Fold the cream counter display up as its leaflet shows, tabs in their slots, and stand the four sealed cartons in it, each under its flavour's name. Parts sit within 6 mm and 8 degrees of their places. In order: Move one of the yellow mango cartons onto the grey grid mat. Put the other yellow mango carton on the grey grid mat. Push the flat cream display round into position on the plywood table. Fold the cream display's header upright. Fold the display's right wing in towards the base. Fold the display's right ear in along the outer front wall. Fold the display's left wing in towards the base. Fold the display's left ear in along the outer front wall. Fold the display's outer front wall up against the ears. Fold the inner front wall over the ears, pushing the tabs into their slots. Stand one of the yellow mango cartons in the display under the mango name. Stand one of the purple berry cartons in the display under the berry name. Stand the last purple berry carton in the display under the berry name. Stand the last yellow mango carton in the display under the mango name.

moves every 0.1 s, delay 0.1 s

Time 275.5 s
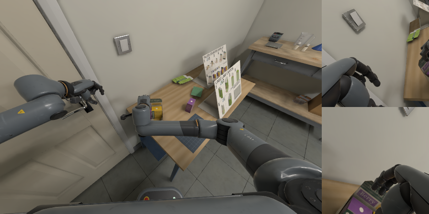C548 R471624359499593537493463593055t516511624i527583625m506583625r484583621e563593300 L420591347505597524481524405024t517481624i526426625m506456575r487459567e369552232

R500477500e500479500 L500477500e500478501
R501480501e500480500 L500480500e500480501
R500480500e500480500 L500479500e500480501
R500480500e500480500 L500480500e500480500
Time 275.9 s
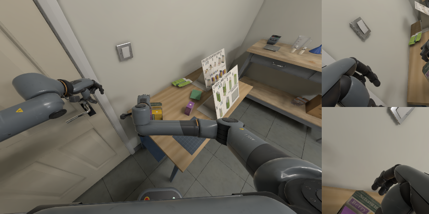C548 R471623359499593537493463593055t516511624i527583625m506583625r484583621e563593300 L420589347505597524481524405024t517481624i526426625m506456575r487459567e370551232

R500480500e500480500 L500481500e500480501
R501482500e500481499 L500482500e500481501
R500487500e500482499 L500487500e500483500
R500495500
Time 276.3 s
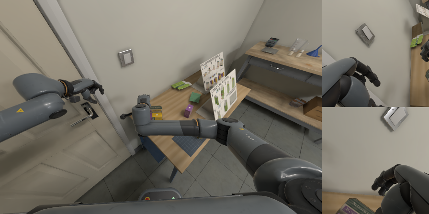C548 R471624359499593537493463593055t516511624i527583625m506583625r484583621e563593300 L420590347505597524481524405024t517481624i526426625m506456575r487459567e370551232

L500499500
hold
hold
hold
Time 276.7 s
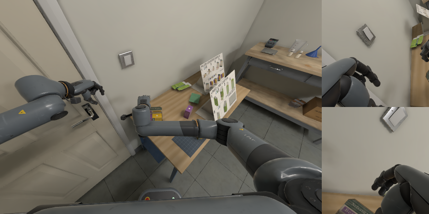C548 R471625359499593537493463593055t516511624i527583625m506583625r484583621e563592300 L420591347505597524481524405024t517481624i526426625m506456575r487459567e370551232

R507501501500498499500t501499500r500501500
R516504504500495499500t501498500i500502500m500501500r500502500
R529509509499492498500
R540513513498489497500t500498500i500502500m500502500r500502500e544489493
